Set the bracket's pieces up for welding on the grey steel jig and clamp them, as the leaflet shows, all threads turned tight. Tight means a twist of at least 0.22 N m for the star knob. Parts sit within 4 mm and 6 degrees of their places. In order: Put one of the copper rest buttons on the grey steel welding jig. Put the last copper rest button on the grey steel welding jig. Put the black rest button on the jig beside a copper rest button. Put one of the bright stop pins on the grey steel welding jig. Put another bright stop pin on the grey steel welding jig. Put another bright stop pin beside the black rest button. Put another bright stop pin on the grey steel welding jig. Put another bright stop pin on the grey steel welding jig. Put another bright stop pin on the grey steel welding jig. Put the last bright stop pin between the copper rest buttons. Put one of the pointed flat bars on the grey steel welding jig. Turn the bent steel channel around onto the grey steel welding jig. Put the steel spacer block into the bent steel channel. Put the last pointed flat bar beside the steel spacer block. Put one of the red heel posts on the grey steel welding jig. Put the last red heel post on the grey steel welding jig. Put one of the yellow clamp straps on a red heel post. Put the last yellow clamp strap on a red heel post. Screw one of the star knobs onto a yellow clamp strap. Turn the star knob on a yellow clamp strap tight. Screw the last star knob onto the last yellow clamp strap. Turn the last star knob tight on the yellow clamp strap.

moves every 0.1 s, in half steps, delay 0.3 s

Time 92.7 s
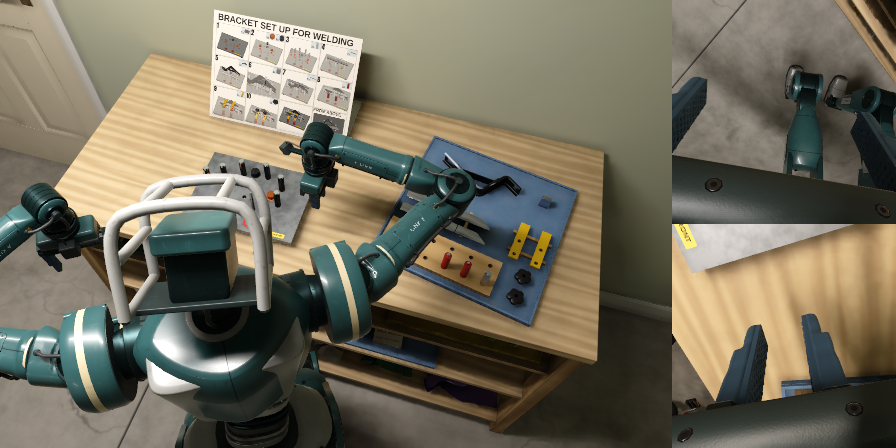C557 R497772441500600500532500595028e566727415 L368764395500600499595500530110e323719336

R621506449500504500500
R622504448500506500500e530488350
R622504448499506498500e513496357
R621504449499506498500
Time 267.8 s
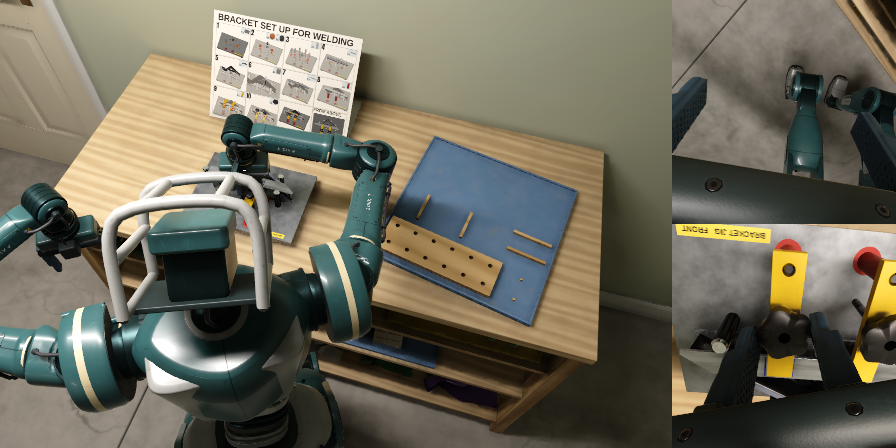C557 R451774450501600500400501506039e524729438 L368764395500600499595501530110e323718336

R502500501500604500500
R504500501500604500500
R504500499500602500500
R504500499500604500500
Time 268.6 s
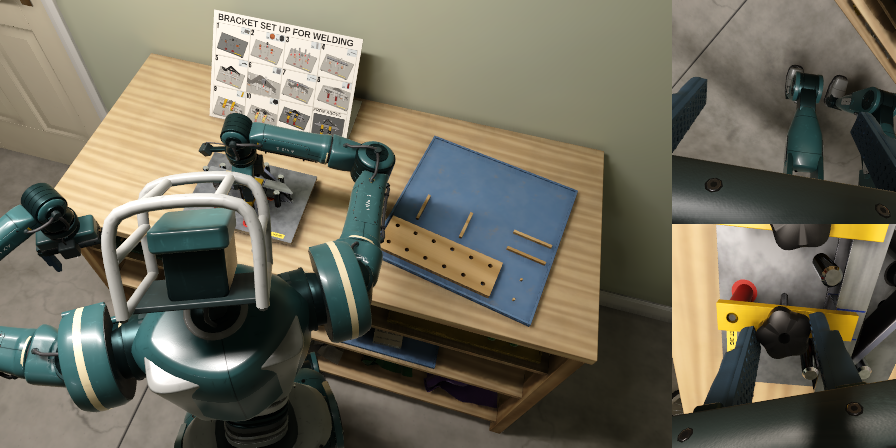C557 R451774450501600499504501600039e524730438 L368764395500600499595501530110e323718336

R503500497499602498500
R503500497498602499500
R503500497498598501500
R503500497500574500500
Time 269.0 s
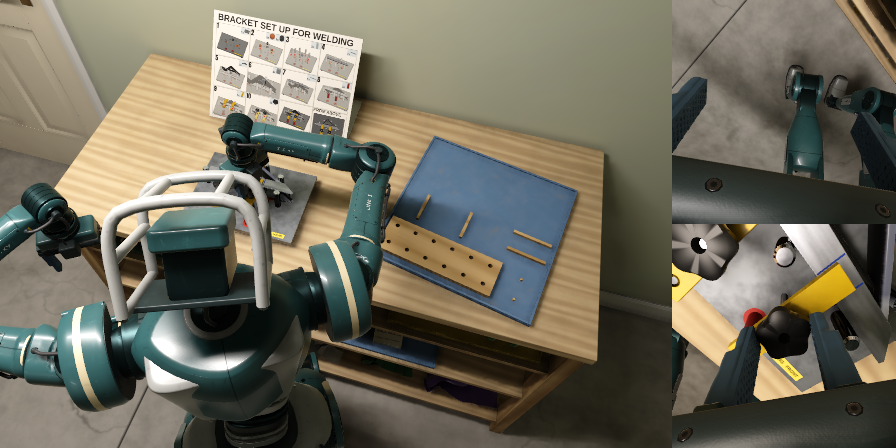C557 R451774450500600500573500568039e524730438 L368764395500600499595501530110e323718336

R501500498500548500500
R502500499498538499500
R502500501498534501500
R502500501500532500500e504492501
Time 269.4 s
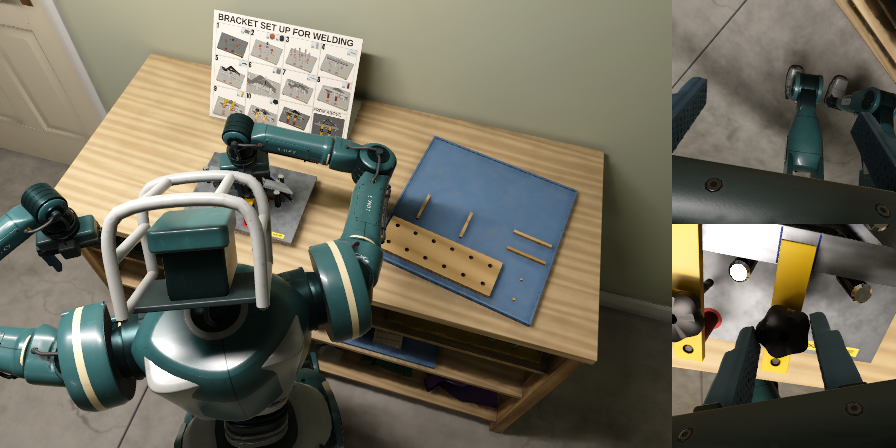C557 R451774450500600500600500509039e524731437 L368764395500600499595501530110e323718336

R502500501502532499500
R502500501500534500500
R502500501500536500500
R502500501500536500500
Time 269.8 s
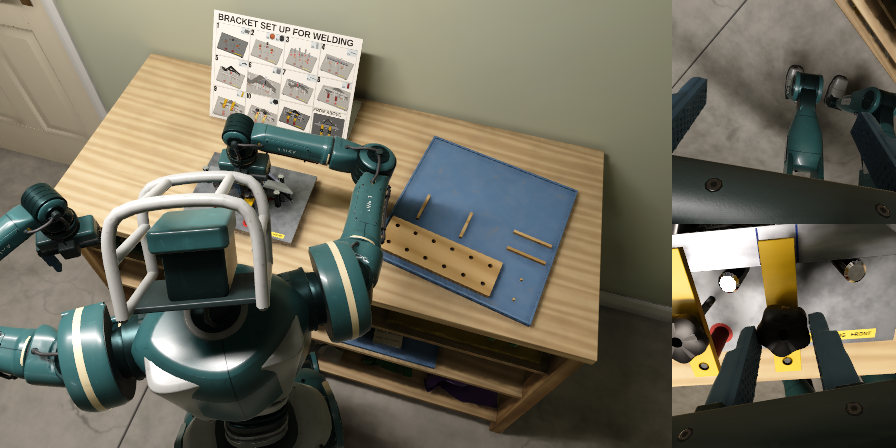C557 R451774450500600499599500484037e524731438 L368764395500600499595501530110e323719336

R502500501499536498500
R502500501499536498500
R502500501500536500500
R502500501500536500500
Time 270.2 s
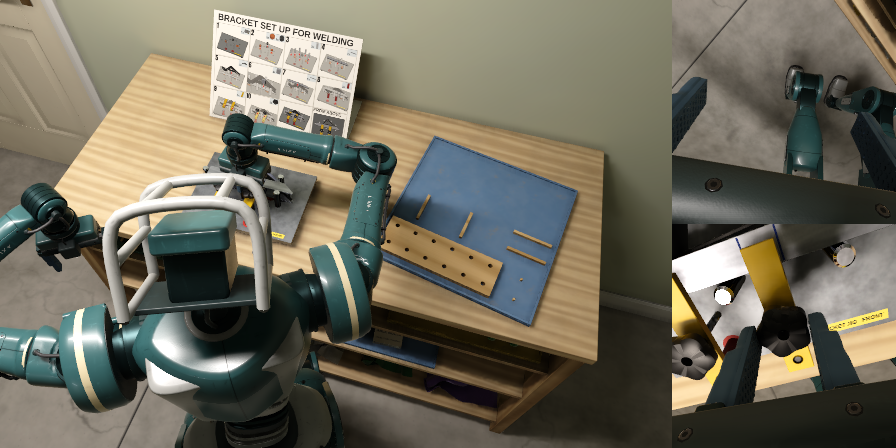C557 R451774450499600499593500462037e524731438 L368764395500600499595501530110e323719336

R502500501500536500500
R502500501500536500500
R502500501500536500500
R502500499499524498500
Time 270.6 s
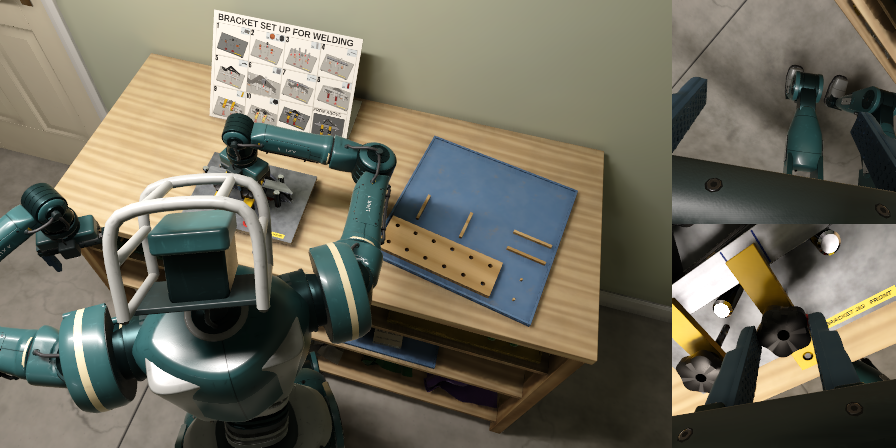C557 R451774450500600499582500442037e524731438 L368764395500600499595501530110e323719336

R502500499499512498500
hold
hold
R502500499500504500510
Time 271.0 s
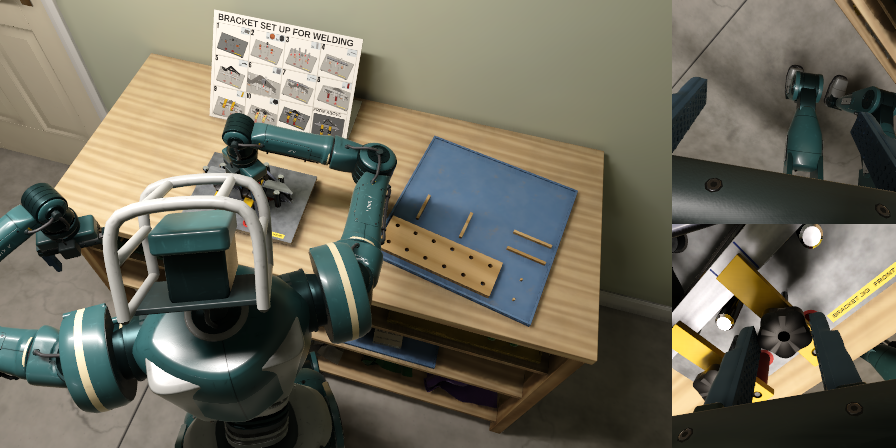C557 R451774450500600499569500427039e524731438 L368764395500600499595501530110e323719336

R502500499500504500509
hold
hold
hold
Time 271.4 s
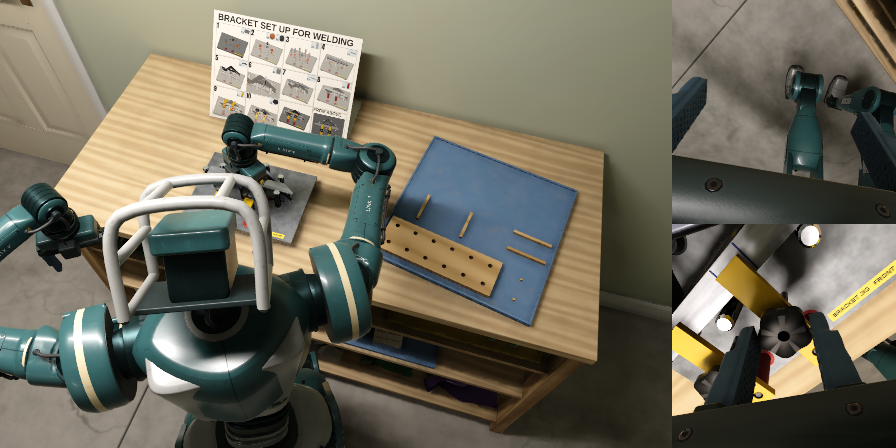C557 R451774450500600499568500427038e524731438 L368764395500600499595501530110e323719336

hold
R500484500
R501464498
R508446491500498500500e506460500
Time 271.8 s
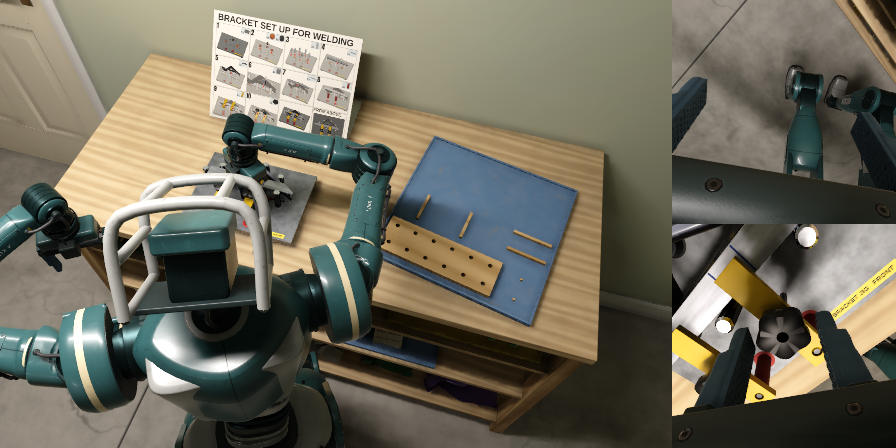C557 R451774450500600499567500425047e524731438 L368764395500600499595501530110e323719336

R517436480500496500540e522446496
R538438460500496500540e540438488
R560450439500494500538e559454481
R570462426500490500500
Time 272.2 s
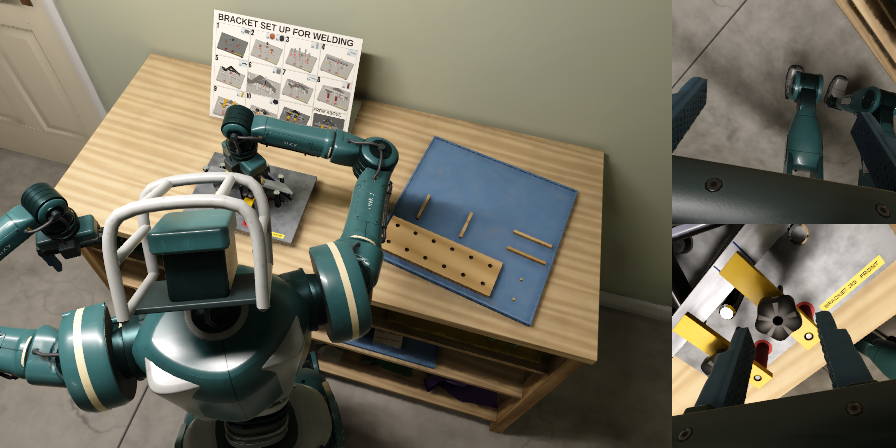C557 R452765449500600500567500426048e525727438 L368764395500600499595501530110e323719336

R575472422498490501500
R577480422498490501500
R572480425499490498500
R560484435499492498500
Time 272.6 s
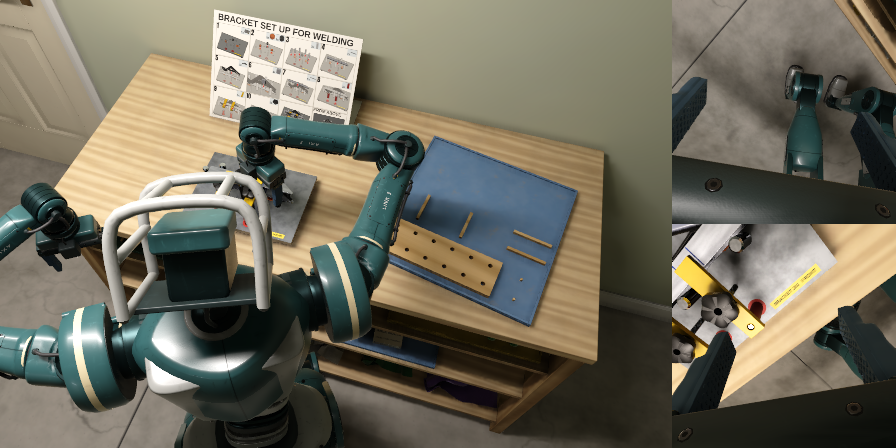C557 R465755435499600500571501430083e536717434 L368764395500600499595501530110e323718336

R549488446498492499500
R537490462
R526492474
R513496486500498500500
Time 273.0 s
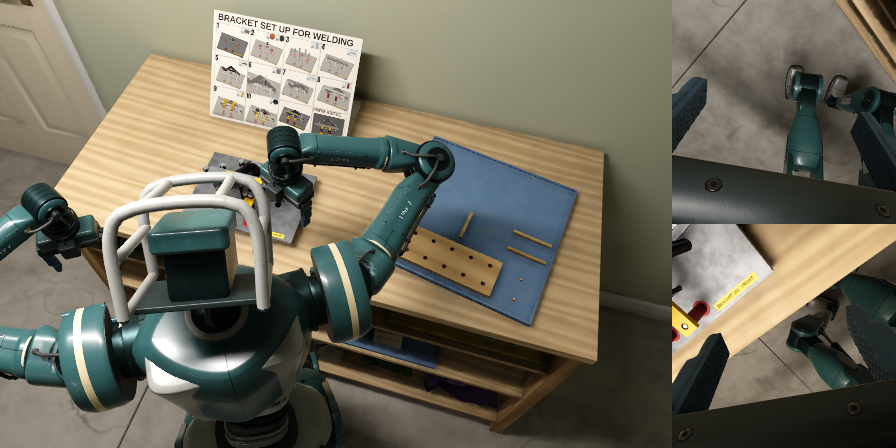C557 R479751420499600500576501435090e551716427 L368764395500600499595501530110e323718336

hold
hold
hold
hold
